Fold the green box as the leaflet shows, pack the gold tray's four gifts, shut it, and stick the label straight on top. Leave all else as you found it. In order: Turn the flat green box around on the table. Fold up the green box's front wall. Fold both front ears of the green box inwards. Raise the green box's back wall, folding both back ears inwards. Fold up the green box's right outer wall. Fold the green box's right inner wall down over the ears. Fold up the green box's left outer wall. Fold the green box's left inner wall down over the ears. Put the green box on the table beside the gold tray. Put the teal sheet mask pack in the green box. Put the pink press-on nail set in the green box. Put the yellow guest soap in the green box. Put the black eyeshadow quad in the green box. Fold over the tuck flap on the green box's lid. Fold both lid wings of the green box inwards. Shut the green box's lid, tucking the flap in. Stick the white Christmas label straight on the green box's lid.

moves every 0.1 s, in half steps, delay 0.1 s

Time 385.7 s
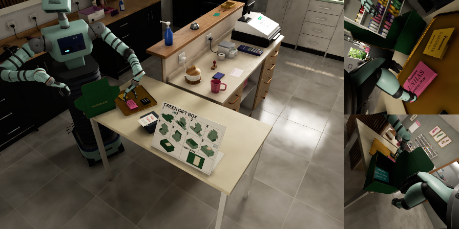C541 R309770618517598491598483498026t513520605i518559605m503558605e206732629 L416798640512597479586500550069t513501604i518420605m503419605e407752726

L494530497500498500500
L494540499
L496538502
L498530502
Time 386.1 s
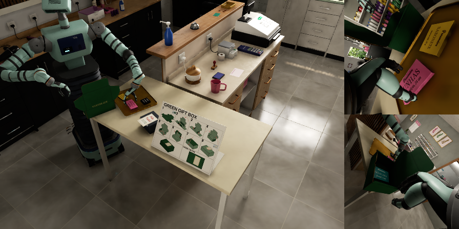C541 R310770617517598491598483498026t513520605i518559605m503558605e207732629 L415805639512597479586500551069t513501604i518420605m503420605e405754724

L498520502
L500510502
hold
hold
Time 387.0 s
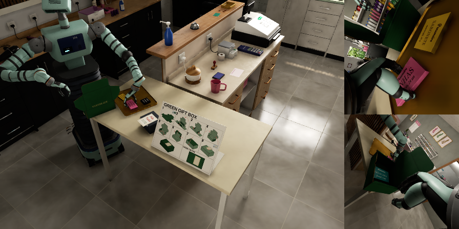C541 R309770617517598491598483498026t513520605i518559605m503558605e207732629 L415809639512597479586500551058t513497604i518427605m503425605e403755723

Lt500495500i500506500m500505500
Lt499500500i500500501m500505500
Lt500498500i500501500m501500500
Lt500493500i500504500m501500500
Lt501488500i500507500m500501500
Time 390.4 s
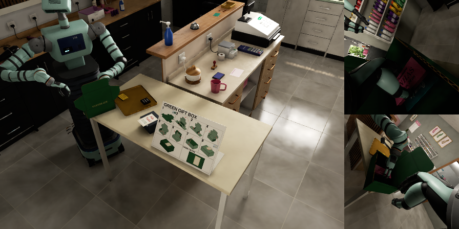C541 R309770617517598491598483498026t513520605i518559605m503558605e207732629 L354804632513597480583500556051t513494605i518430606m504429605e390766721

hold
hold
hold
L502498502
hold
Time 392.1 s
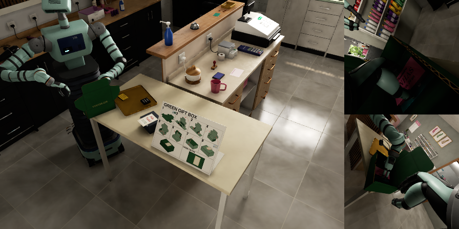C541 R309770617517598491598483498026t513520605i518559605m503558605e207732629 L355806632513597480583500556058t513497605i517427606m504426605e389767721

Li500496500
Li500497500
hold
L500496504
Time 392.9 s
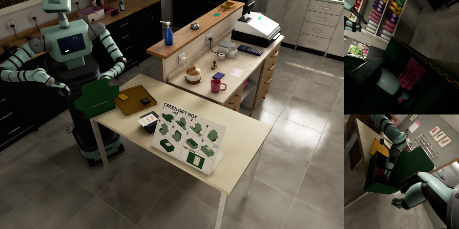C541 R309770617517598491598483498026t513520605i518559605m503558605e207732629 L354803632513597480583500556064t513499605i518422606m504423605e390766721

L506422517
L521424529502498502500e533474508
L542442539505496505500e538478523
L565472548509494507500e541482541
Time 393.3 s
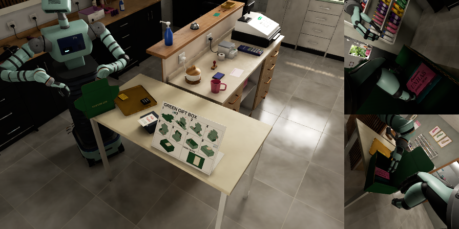C541 R309770617517598491598483498026t513520605i518559605m503558605e207732629 L356787635513597480583500556064t513499605i517422606m504423605e397760721

L580492554511492507500e542486553
L584498556511492507500
L584500556511492509500
L586500555511492509500
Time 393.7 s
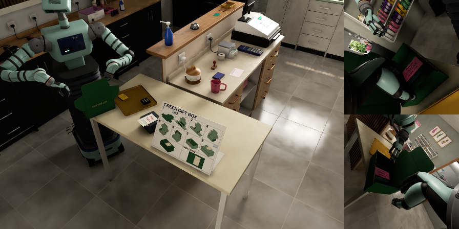C541 R309770617517598491598483498026t513520605i518559605m503558605e207732629 L372784646509599488579500561064t513499605i517422606m504423605e406757732

L586500555511492507500
L582500554511492507500
L569514544511492507500t500499500i500499500m500501500e510492537
L545540529507494505500t500495500i500502500m500502500
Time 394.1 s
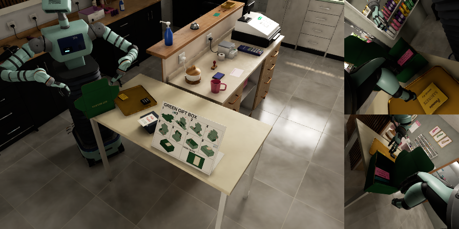C541 R309770617517598491598483498026t513520605i518559605m503558605e207732629 L390785658503600496576500565064t513499605i517422606m504423605e412752745

L520554515504498502500t500499500i500499500m500501500
L504556504502500500500t500501500i500501500m500499500
L496540500m500499500
L496516500
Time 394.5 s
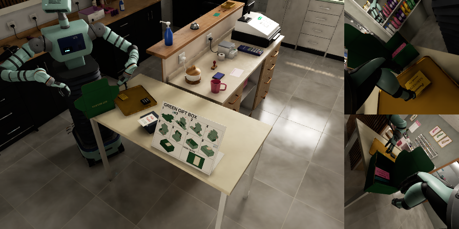C541 R310770617517598491598483498026t513520605i518559605m503558605e207732629 L397796662500600500574500567062t513497605i517422606m504424605e410756748

hold
hold
hold
hold
hold
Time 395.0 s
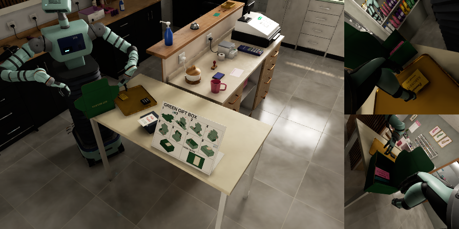C541 R310770617517598491598483498026t513520605i518559605m503558605e207732629 L396798662500600500574500567063t513498605i517423606m504423605e409757748

L496496500
hold
hold
hold
L502518502500498500500t500499500i500499500m500501500
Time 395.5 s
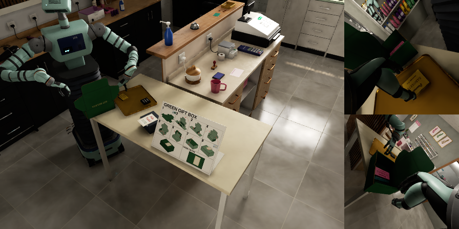C541 R310770617517598491598483498026t513520605i518559605m503558605e207732629 L396798662500600500574500567063t513498605i517423606m504423605e409757748

L502538502t500495500i500502500m500502500
L502540502t500499500i500499500m500501500
L500534502t500496500i500503500m500502500
L500526502t500502500i500500499m500499500
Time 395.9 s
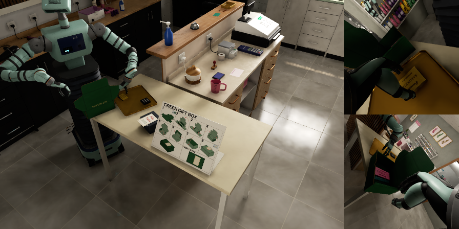C541 R310770617517598491598483498026t513520605i518559605m503558605e207732629 L396804662500600500573500568059t513496605i517423606m504424605e407760748

L500518502m500499500
Li500499500
L500500502
Lt500498500i500505500m500503500
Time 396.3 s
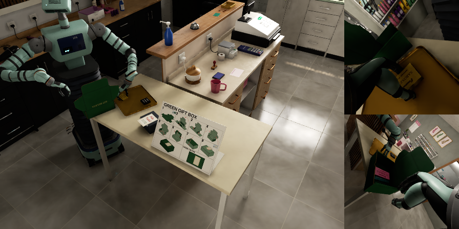C541 R310770617517598491598483498026t513520605i518559605m503558605e207732629 L396809662500600500573500568061t513497605i517424605m504424605e405762747

Lt500496500m500505500
Li500505500m500505500
Lt500497500i500506500m500505500
Lt500497500m500505500
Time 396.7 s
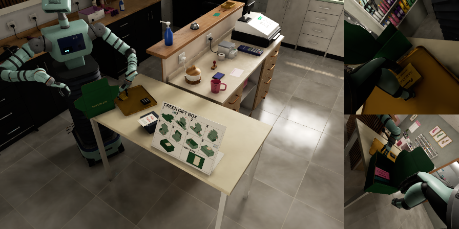C541 R310770617517598491598483498026t513520605i518559605m503558605e207732629 L396809662500600500573500568054t513494605i517428605m504428605e405762747

Lt500497500i500505500m500505500
Lt500496500i500502500m500505500
Lt500501500i501500500m500501500
Lt500496500i500503500
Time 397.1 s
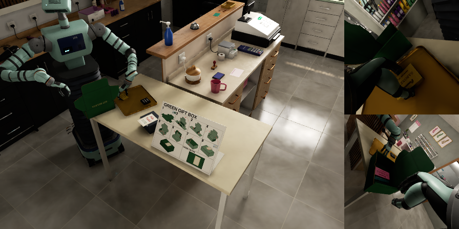C541 R310770617517598491598483498026t513520605i518559605m503558605e207732629 L396809662500600500573500568047t513493605i517433605m504433605e405762747

Lt500491499i500505499m500502499
Lt500488499i500507499m500503499
hold
Lt501489499i500508499m500505499
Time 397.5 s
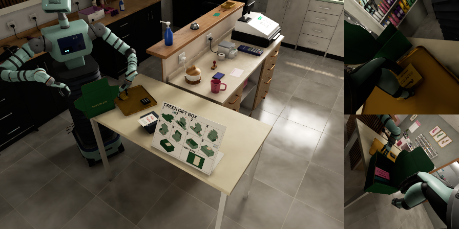C541 R310770617517598491598483498026t513520605i518559605m503558605e207732629 L396809662500600500573500568046t513492604i518433605m504433605e405762747

hold
hold
L500478502
L500458502
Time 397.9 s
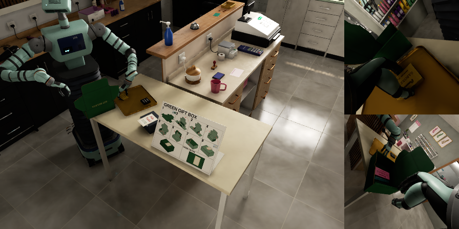C541 R310770617517598491598483498026t513520605i518559605m503558605e207732629 L396809662500600500573500568045t513492604i518434605m504433605e405762747

L498442502
L498430502
L495420505
L490418503500502500500
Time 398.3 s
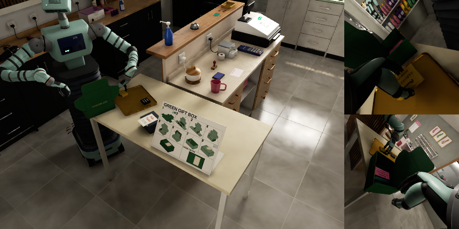C541 R310770617517598491598483498026t513520605i518559605m503558605e207732629 L396798662500600500573500568045t513492604i518434605m504433605e409757748

L465438486500506500500e509482473
L440464463500506500500
L422484446500506502500
L413492439500508502500
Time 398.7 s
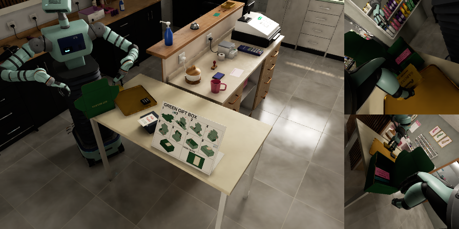C541 R310770618517598491598483498026t513520605i518559605m503558605e207732629 L389785658501600500575499566045t513492604i518434605m504433605e412752743

L411496439500508500500
L413496439500506500500
L413496439498506500500e453508422
L416498444498508500500e448508427
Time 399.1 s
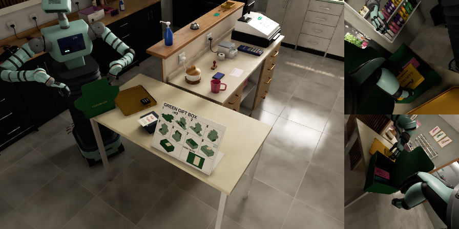C541 R309770617517598491598483498026t513520605i518559605m503558605e207732629 L370785644500600501579499562045t513492604i518434605m504433605e406753726

L433514454
L456534467498504502500
L478552479
L493562489498500500500
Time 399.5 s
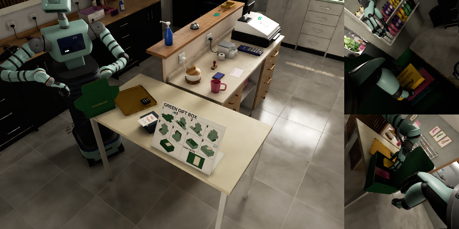C541 R309770617517598491598483498026t513520605i518559605m503558605e207732629 L355788633500600501582499558045t513492604i518434605m504433605e396755713

L498556498
L502542500
L502528502
L500516502
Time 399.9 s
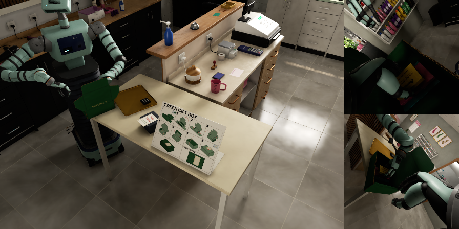C541 R309770617517598491598483498026t513520605i518559605m503558605e207732629 L354801631500600500582500558045t513492604i518434605m504433605e391760713

L502506502
hold
hold
hold
hold
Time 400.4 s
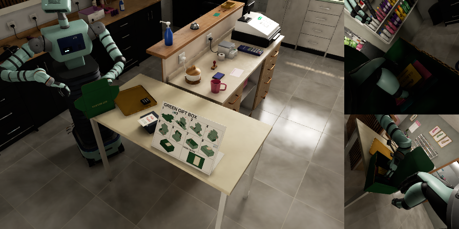C541 R309770617517598491598483498026t513520605i518559605m503558605e207732629 L354803631500600500582500558045t513492604i518434605m504433605e390761713

L502498504
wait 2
Lt500491500i499506500m500503500
Lt500497500i500502500m500501500
Lt500501500i500499500m500499500
Lt500501500m500499500
Lt500502500i500498500m500498500
L502496502t500502500i500498500m500498500
Lt500504500i500494500m500495500
Lt500502500m500495500
hold
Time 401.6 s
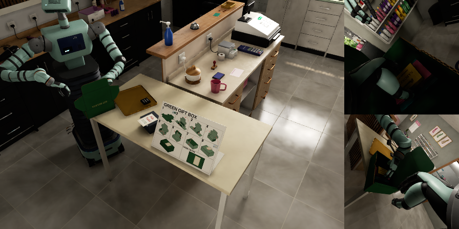C541 R309770617517598491598483498026t513520605i518559605m503558605e207732629 L355803631500600500582500558055t513496605i518428605m504428605e390761714

hold
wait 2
L500492504
L499474506
L499452508
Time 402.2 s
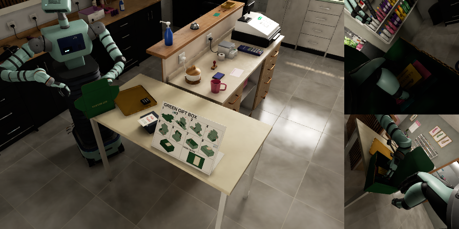C541 R309770617517598491598483498026t513520605i518559605m503558605e207732629 L354803631500600500582500558057t513496605i518426605m504426605e390761714

L501428512
L510418521500496500500
L532434536500484500500
L558458551502468502500e545496560
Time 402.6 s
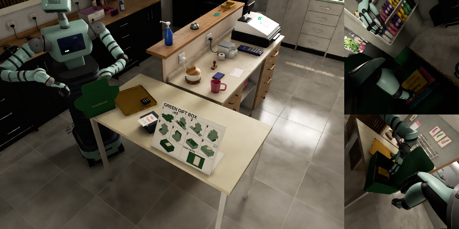C541 R309770617517598491598483498026t513520605i518559605m503558605e207732629 L355789634501600500581500559057t513496605i518426605m504426605e396756714

L578480560502456502500
L585494564500448500500
L587500565500446500500
L587502563500446500500e525502592
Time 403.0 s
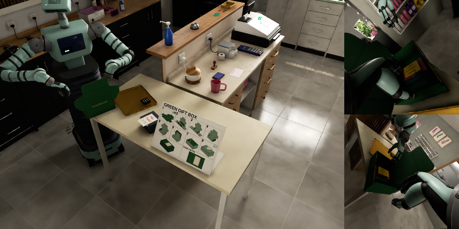C541 R309770617517598491598483498026t513520605i518559605m503558605e207732629 L370784646500600500559500581057t513496605i518426605m504426605e406756731

L587502563500446500500e518500589
L588502559502446500500t500502500i500497500m500497500e514496582
L590504541502448500500t500507500i500492500m500492500
L592512521500450498500i500493500m500493500
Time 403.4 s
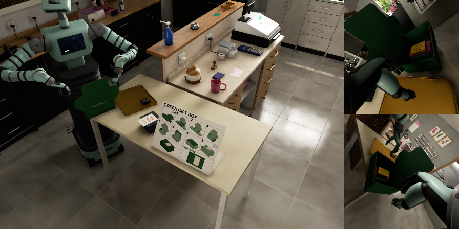C541 R309770617517598491598483498026t513520605i518559605m503558605e207732629 L390785659500600500521500598058t513496605i518425605m504425605e411755752

L593520495500454498500
L596526475500456498500
L597526467500456498500
L597526467500458498500
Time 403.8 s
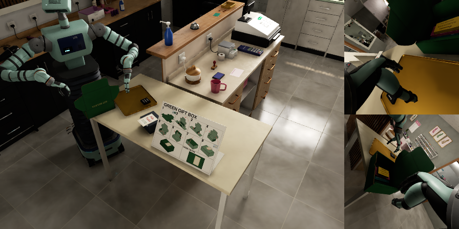C541 R310770618517598491598483498026t513520605i518559605m503558605e207732629 L411789659500600500485500599072t513503605i518418605m503419605e411755755

L597526467500458498500
L592526469500458498500
L578522473498464498500
L559516479498472498500
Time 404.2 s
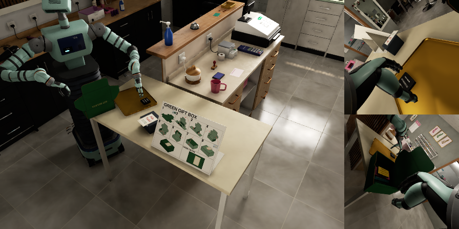C541 R310770617517598491598483498026t513520605i518559605m503558605e207732629 L432795652499600501454499589072t513503605i518418605m503418605e410756745

L532508488
L509500495500496498500
L498498500
hold
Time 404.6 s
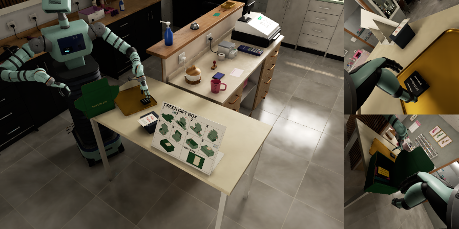C541 R310770617517598491598483498026t513520605i518559605m503558605e207732629 L441798649500600500443500582072t513503605i518418605m503418605e409756740

hold
hold
L498498500
L496498500
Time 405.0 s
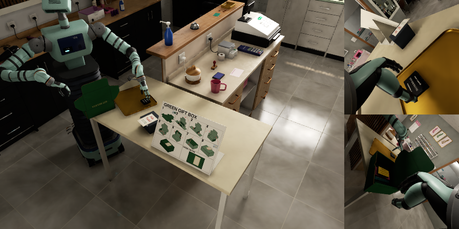C541 R310770617517598491598483498026t513520605i518559605m503558605e207732629 L441798649500600500443500582072t513503605i518418605m503418605e409756740

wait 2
L500496502
hold
L500508502t500499500i500501500m500501500
L500528504500498500500
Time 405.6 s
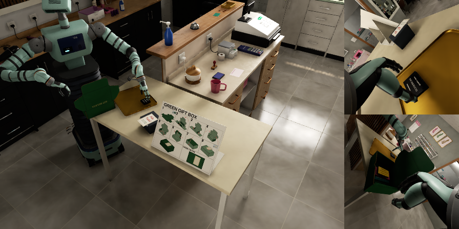C541 R310770617517598491598483498026t513520605i518559605m503558605e207732629 L440798649500600500443500582072t513503605i518418605m503418605e408756740

L500538504
L502538504500498500500
L500530502
L498520502
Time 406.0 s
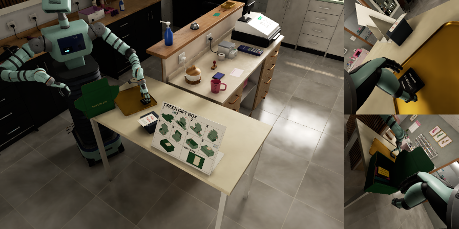C541 R310770617517598491598483498026t513520605i518559605m503558605e207732629 L441806649500600501442499581070t513502605i518419605m503419605e407758739

L498512502
hold
L500498502
Lt500497500i500503500m500503500
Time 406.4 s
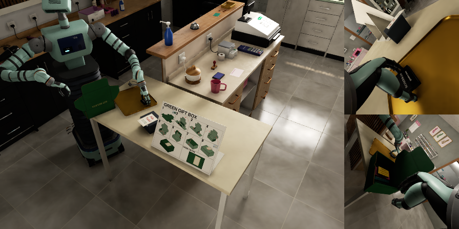C541 R309770617517598491598483498026t513520605i518559605m503558605e207732629 L441809649500600500442500581070t513502605i518420605m504419605e406759739

Lt500495500i500506500m500505500
Lm500505500
Lt500496500i500506500m500505500
Lt500496500i500506500m500505500
Lt500495500i500506500m500505500
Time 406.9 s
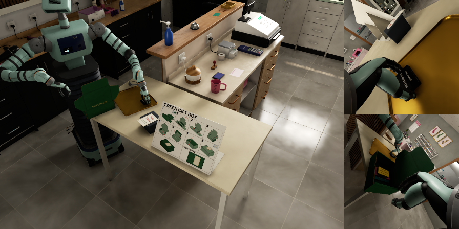C541 R310770617517598491598483498026t513520605i518559605m503558605e207732629 L441809649500600500442500581058t513497605i518427605m504425605e406759739

Lt499500500i500501500m500505500
Lt500499500i500501500m499500500
Lt500494500i500503500m500501500
Lt501489500i500506500m500501500
Lt500487500i500508500m500503500
hold
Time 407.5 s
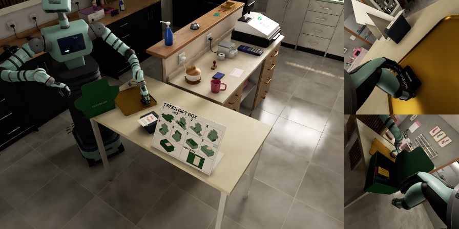C541 R310770617517598491598483498026t513520605i518559605m503558605e207732629 L441809649500600500442500581054t513495605i518429605m503428605e406759739

Li499509500m500505500
hold
hold
L495482505
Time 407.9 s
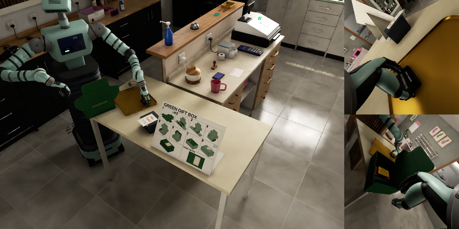C541 R310770617517598491598483498026t513520605i518559605m503558605e207732629 L441809649500600500442500581053t513495605i517429606m503428606e406759739

L491464511500502500500
L474456517500512500500
L453452521500526500500
L435456524500538500500
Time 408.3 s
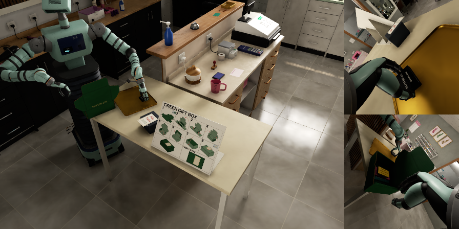C541 R310770617517598491598483498026t513520605i518559605m503558605e207732629 L436802651500600500447500585053t512495605i517429606m503428606e407759742

L423462525500546500500
L419464525500550502500
L416464526500552502500
L416466526502552502500
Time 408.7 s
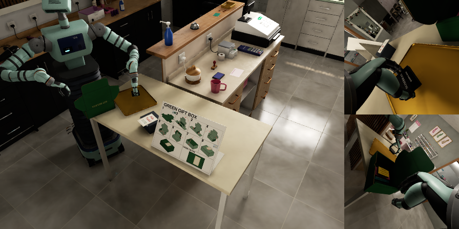C541 R310770617517598491598483498026t513520605i518559605m503558605e207732629 L418793657501600500484500599053t513495605i517429606m503428606e410756753

L419466525502550502500
L419464525500550502500
L417466520500550502500
L418474498500548502500e501498474
